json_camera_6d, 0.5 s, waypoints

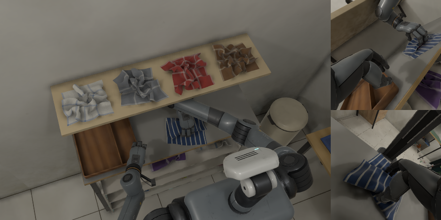R 103 77 1638, -8 32 94, 29 91 -29, 68, tips 17 6 124, 27 90 125, 6 90 125, -16 85 121. L -107 198 1512, 3 3 100, -9 100 -3, 26, tips 16 -26 123, 25 -68 125, 6 -68 124, -14 -68 121. Base. Camera 1501, 3 -48 -88
{"right": {"position": [0.103, 0.077, 1.638], "rotation": [0.953, -0.251, 0.169, 0.292, 0.912, -0.288], "gripper": 0.068, "thumb": [0.017, 0.006, 0.124], "index": [0.027, 0.090, 0.125], "middle": [0.006, 0.090, 0.125], "ring": [-0.016, 0.085, 0.121]}, "left": {"position": [-0.107, 0.198, 1.512], "rotation": [0.996, 0.088, -0.029, -0.089, 0.996, -0.026], "gripper": 0.026, "thumb": [0.016, -0.026, 0.123], "index": [0.025, -0.068, 0.125], "middle": [0.006, -0.068, 0.124], "ring": [-0.014, -0.068, 0.121]}, "base": [0.000, 0.000, 0.000]}

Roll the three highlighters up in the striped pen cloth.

{"right": {"position": [0.091, 0.080, 1.638], "rotation": [0.961, -0.229, 0.156, 0.268, 0.912, -0.311], "gripper": 0.053, "thumb": [0.017, 0.012, 0.124], "index": [0.028, 0.086, 0.125], "middle": [0.006, 0.089, 0.125], "ring": [-0.016, 0.085, 0.121]}, "left": {"position": [-0.107, 0.198, 1.512], "rotation": [0.996, 0.088, -0.029, -0.089, 0.996, -0.026], "gripper": 0.026, "thumb": [0.017, -0.026, 0.123], "index": [0.025, -0.067, 0.125], "middle": [0.006, -0.068, 0.124], "ring": [-0.014, -0.068, 0.121]}, "base": [0.000, 0.000, 0.000]}
